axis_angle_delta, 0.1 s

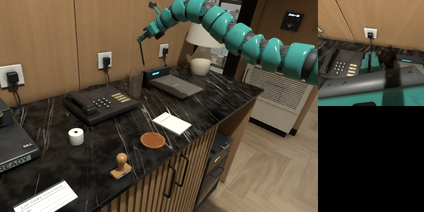R 973 -191 289, 75 13 -65, 30 -94 16, 6. Camera 249 508 506, 55 -68 -48, -73 -67 12

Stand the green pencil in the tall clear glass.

position: 0.7 1.3 0.2; rotation: 0.97 -0.07 -0.23 7.3; gripper: 0.0
